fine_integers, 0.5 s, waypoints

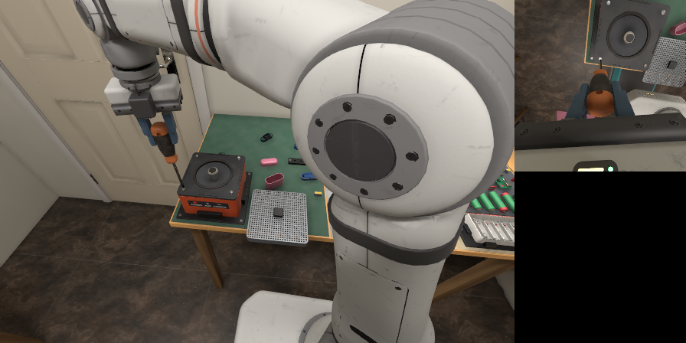R 340 402 274, 0 0 -100, 27 -96 0, 31. Base. Head 8 48. Camera 2 161 579, 66 9 -74, 14 -99 0
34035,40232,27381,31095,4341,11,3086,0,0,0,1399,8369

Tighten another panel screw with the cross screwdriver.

34072,40197,26433,30781,6224,27,2160,3,0,-5,1399,8378
